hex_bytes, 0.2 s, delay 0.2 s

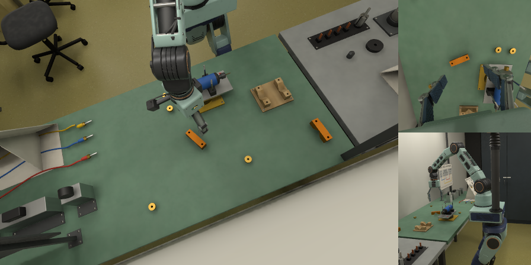R -93 640 296, 0 100 2, -62 -1 78, 104. Base. Camera 789, -10 93 36, 99 11 0

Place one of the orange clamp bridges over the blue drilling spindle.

8227E397180D7F17C23E3800800800
